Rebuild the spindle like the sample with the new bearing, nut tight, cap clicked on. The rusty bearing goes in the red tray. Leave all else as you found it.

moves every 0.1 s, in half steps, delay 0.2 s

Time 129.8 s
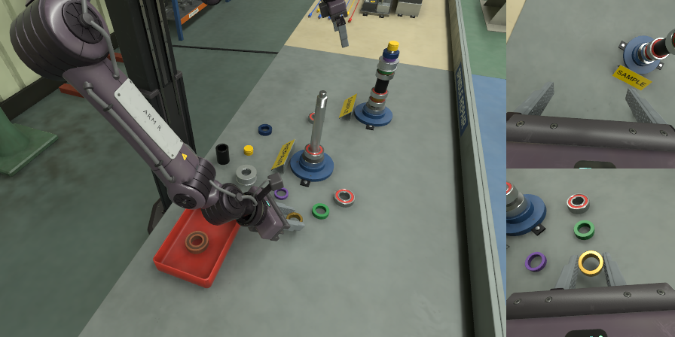C545 R521657366570564531540500408036e435548358 L568619514534594501502500400110e466583529

R519412557
R521412559e485454483
R519414559e488458486
R519414557
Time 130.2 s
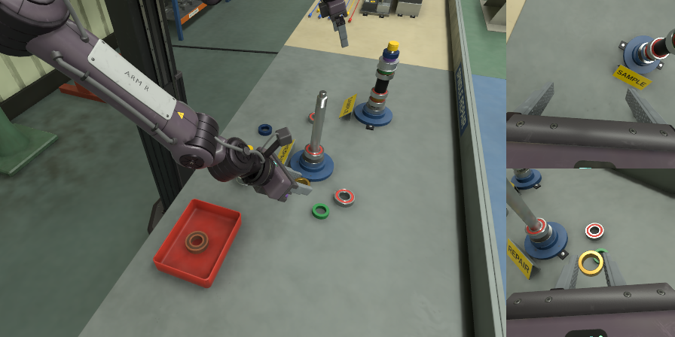C545 R525638377570564531541500409036e429535352 L568619514534594501502500400110e466583529

R519414557
R519414557
R519414557
R519416559
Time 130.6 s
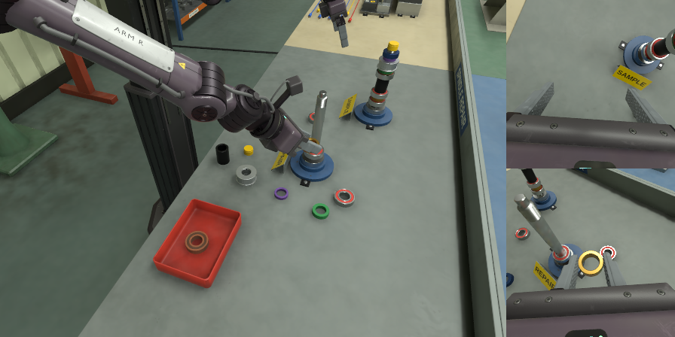C545 R529622388570564531541500409036e425527350 L568619514534594501502500400110e466583529

R521422565
R523446575
R525472580
R520494569e555510505
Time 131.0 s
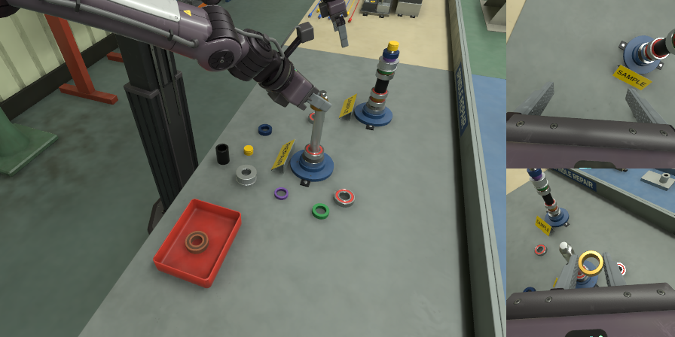C545 R533604401570564531541500409036e425523349 L568619514534594501502500400110e466583529

R510508549
R504506524
hold
R496498501
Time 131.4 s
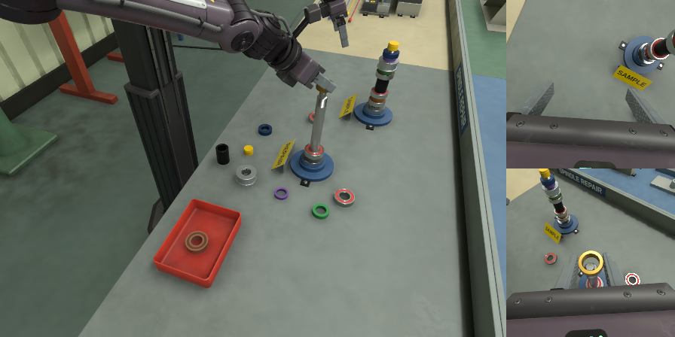C545 R538602416570564531541500409036e435525350 L568619514534594501502500400110e466583529

hold
hold
hold
R498514500
R498528500
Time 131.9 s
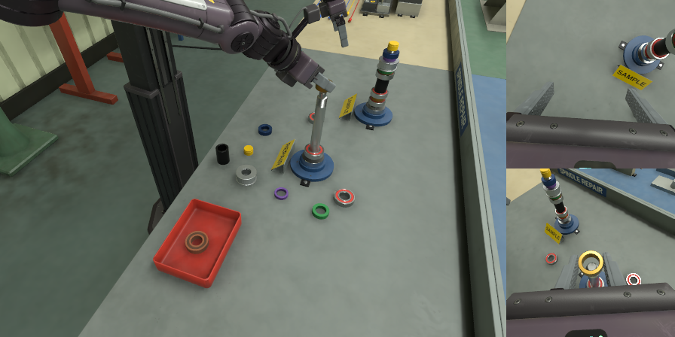C545 R538601416570564531541500409036e436525350 L568619514534594501502500400110e466583529

R498532500
R499532502
R499546502
R499562502
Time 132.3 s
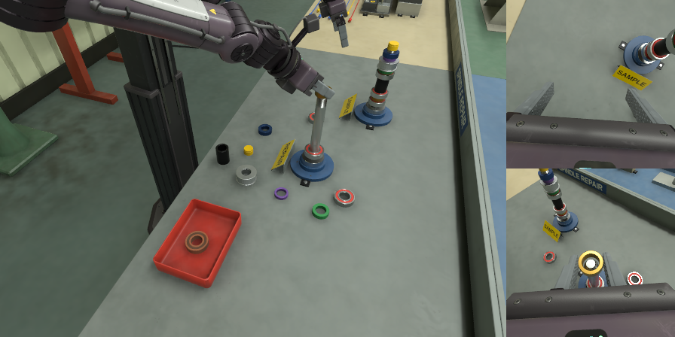C545 R538607416570564531541500409036e437528351 L568619514534594501502500400110e466583529

R499576502
R498586500
R498592500
R499590502
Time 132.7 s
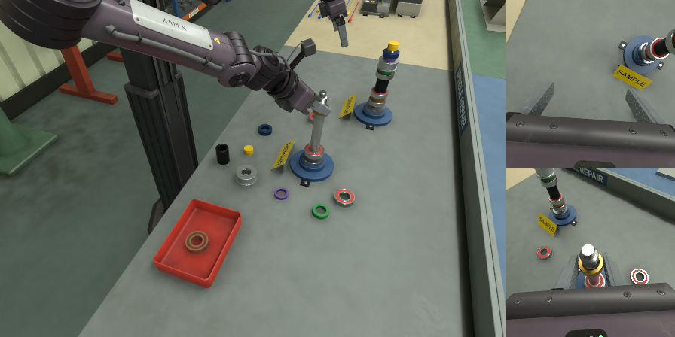C545 R538620416570564532541500409036e440535353 L568619514534594501502500400110e466583529

R499582502e528542528
R498568500e525536527
R498548500e516528521
R499528502498500500521e509516512
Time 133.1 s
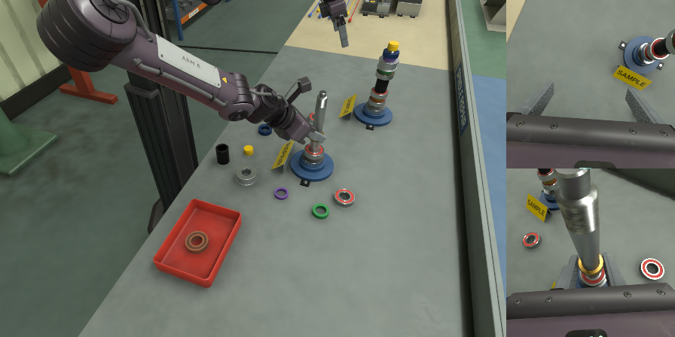C545 R538640416570564532541500409036e445545359 L568619514534594501502500400110e466583529

R498510500e505506505
hold
R498500500
hold
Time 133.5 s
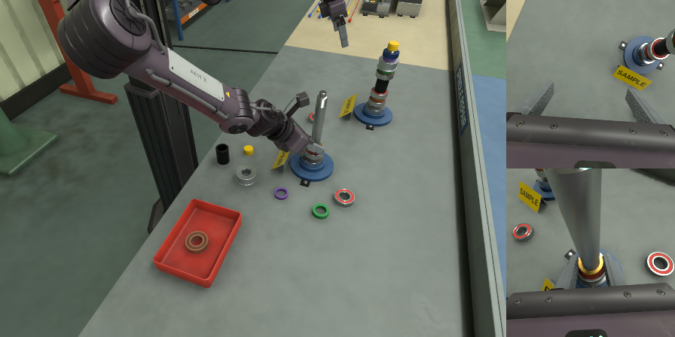C545 R538648416570564531541500409036e448549362 L568619514534594501502500400110e466583529

hold
hold
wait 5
R481498490500504500514
R464496478500506500500
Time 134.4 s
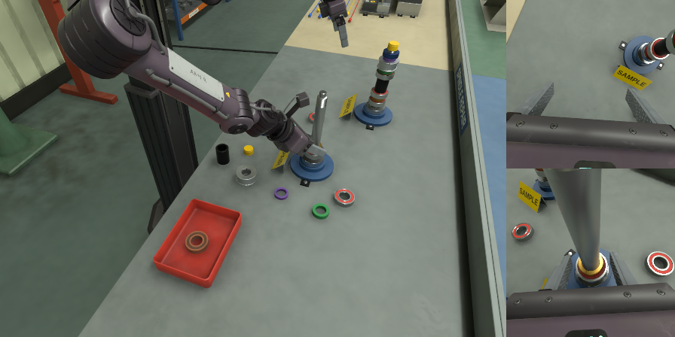C545 R538648416570565531541500409057e448549362 L568619514534594501502500400110e466583529

R453496460500508500500
R457498443502512500500
R484504428502514500500
R517510419500516498500
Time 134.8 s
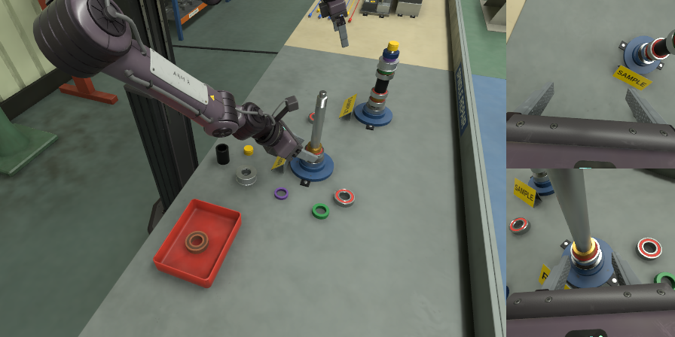C545 R531647409571565527536500407069e442547359 L568619514534594501502500400110e466583529

R544516423500516500500
R561520433500514500500
R574518450498514500500
R574518467498514500500
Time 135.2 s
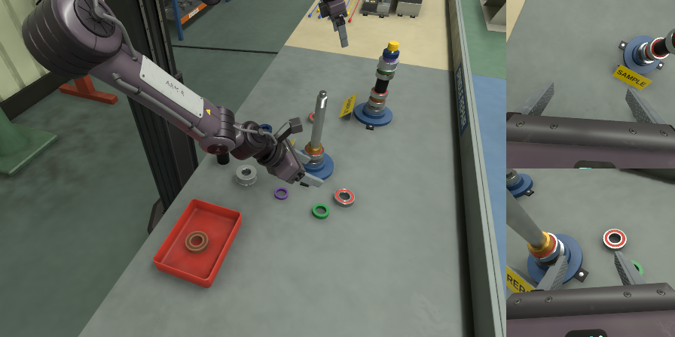C545 R534650394574564520526500403071e439547358 L568619514534594501502500400110e466583529

R562512482500510500500
R539508492500506500500
R518502497
hold
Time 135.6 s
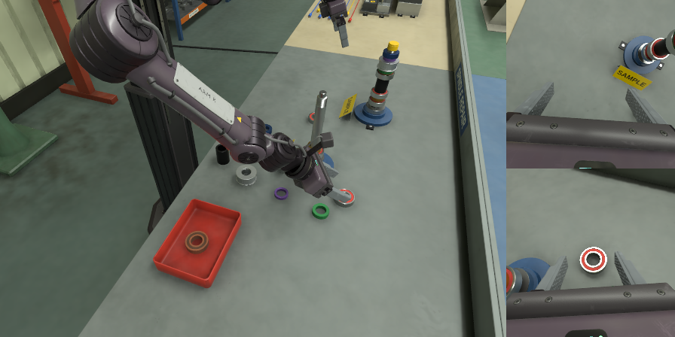C545 R551654385575564513517500401071e449552364 L568619514534594501502500400110e466583529

hold
R507520502
R515540502
R514542505
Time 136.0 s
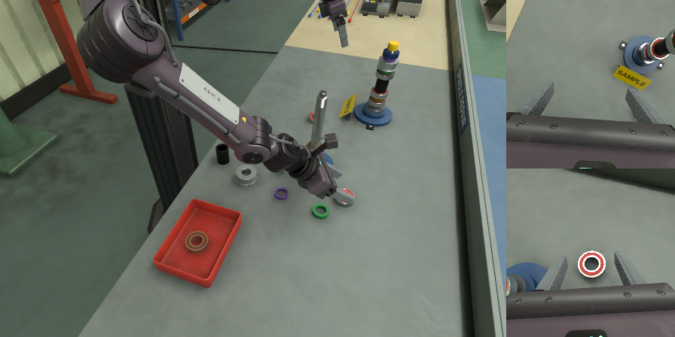C545 R552655385576564512516500401071e450553365 L568619514534594501502500400110e466583529

R507532502500500500460
R499518502500500500460
R496504501498500500460
R496500501
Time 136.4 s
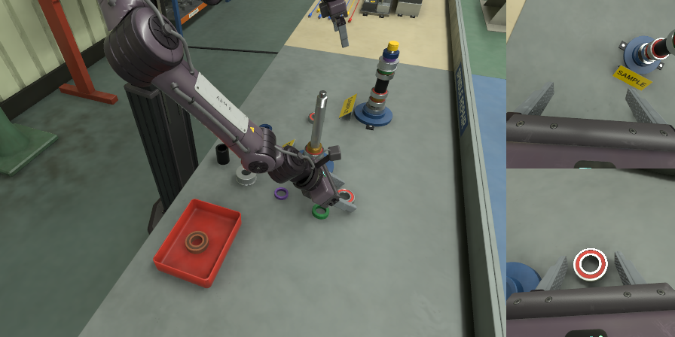C545 R555663385576564512516500401071e455559373 L568619514534594501502500400110e466583529

R498500500500500500460
R498500500500500500490
R498500500500500500490
R499500502500500500490
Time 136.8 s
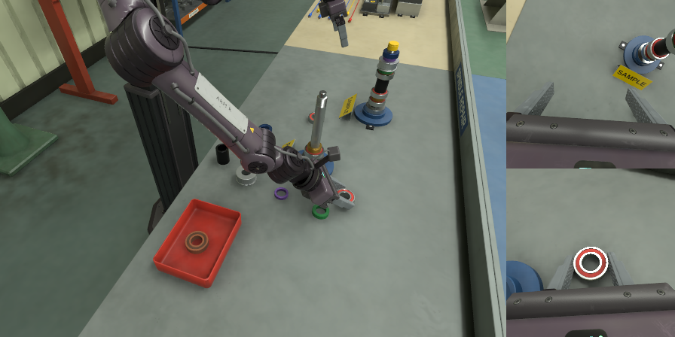C545 R555664385575564512516500401050e456559373 L568619514534594501502500400110e466583529

hold
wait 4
R493480504
R485456506500496500500e486466462
R481428505500494498500e478446446
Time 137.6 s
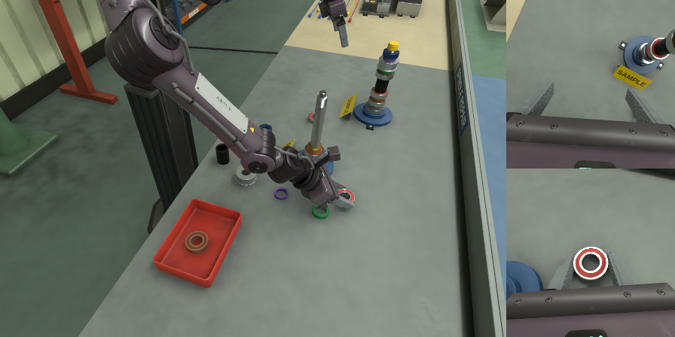C545 R555664385575565512516500401050e455559373 L568619514534594501502500400110e466583529

R473412509502492500500
R469404510502492500500
R468402512500490500500
R470404512500490500500
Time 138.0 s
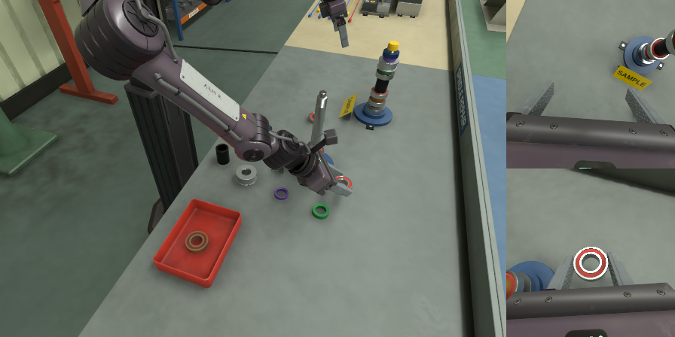C545 R551650387575565515519500402050e450549362 L568619514534594501502500400110e466583529

R472404511500492498500
R472402511500492498500
R472402513500490500500
R473404517502490500500
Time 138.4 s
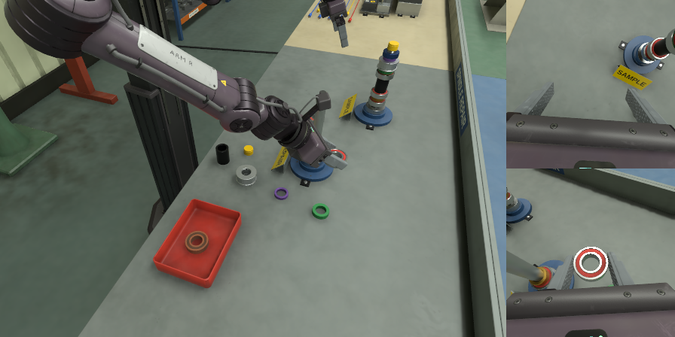C545 R544630389574564519526500403050e439535353 L568619514534594501502500400110e466583529

R476408527502490500500
R488422549500490500500
R499440570500490500500e514484498
R506464587500492500500e535494499
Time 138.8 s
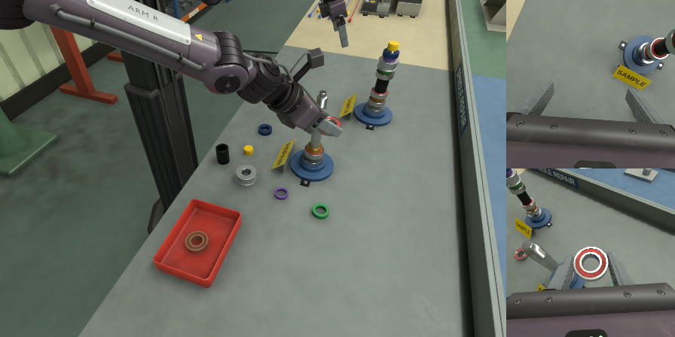C545 R538609392573564525532500405050e428525349 L568619514534594501502500400110e466583529

R504482590500492500500
R500500572500494500500
R495508547500496500500
R493506522
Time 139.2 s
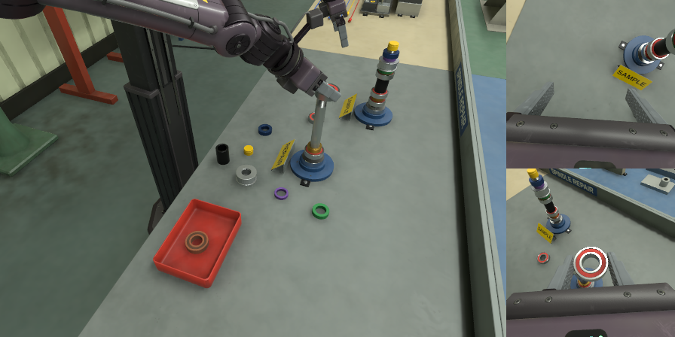C545 R538600410570565530539500408050e433523349 L568619514534594501502500400110e466583530

hold
hold
hold
R499512502
